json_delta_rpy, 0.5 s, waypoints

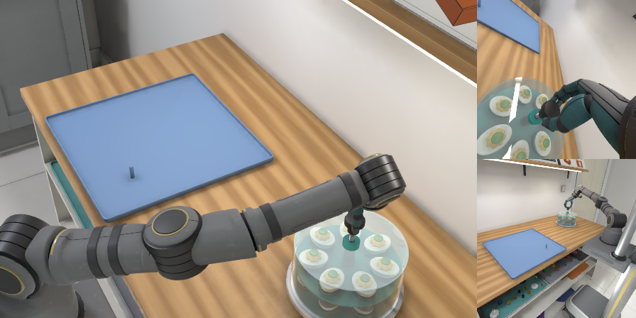R 609 -153 191, 0 -1 -100, 61 79 -1, 30, tips 13 18 104, 20 60 105, 6 60 105. Base. Camera 12 -769 1021, 38 67 -64, 87 -50 0

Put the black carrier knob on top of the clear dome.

{"arm": {"position": {"x": -0.9, "y": 0.7, "z": -7.0}, "rotation": {"roll": 0.8, "pitch": 0.3, "yaw": 0.6}, "grip": 0.19, "thumb": {"thumb_x": 1.6, "thumb_y": 16.6, "thumb_z": -3.9}, "index": {"index_x": -1.1, "index_y": -8.6, "index_z": -2.0}, "middle": {"middle_x": -0.2, "middle_y": -7.6, "middle_z": -2.2}}}
